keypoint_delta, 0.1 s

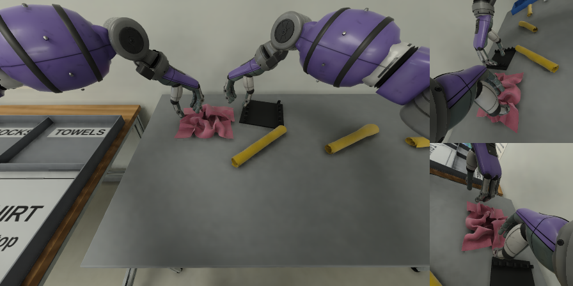R 76 269 456, 1 100 -1, -83 1 56, 34, tips 15 23 124, 21 72 125, 4 72 125, -12 72 122. L -80 269 398, -1 100 -1, -83 -1 -56, 34, tips 15 -23 124, 21 -73 125, 4 -73 125, -13 -72 122. Base. Head 0 46. Camera 1243, 0 72 70, 100 0 0

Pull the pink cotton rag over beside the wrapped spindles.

R499502511491501500505499504t500503499i500498500m500500500r500500500 L490502520509501501495499504t500500500i500502500m500502500r500500500 B500500500 E500499
